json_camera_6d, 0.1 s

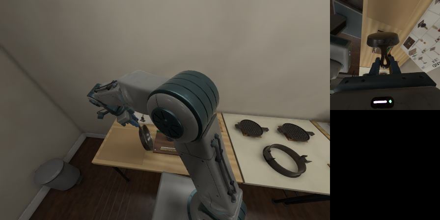R -151 64 579, 39 53 75, -31 -69 65, 28. Base. Camera 793, 0 -70 -71
{"arm": {"position": [-0.151, 0.064, 0.579], "rotation": [-0.865, 0.489, 0.110, -0.309, -0.694, 0.651], "gripper": 0.028}, "base": [0.000, 0.000, 0.000]}

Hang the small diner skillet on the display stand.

{"arm": {"position": [-0.112, 0.057, 0.557], "rotation": [-0.778, 0.628, -0.026, -0.530, -0.633, 0.564], "gripper": 0.000}, "base": [0.000, 0.000, 0.000]}
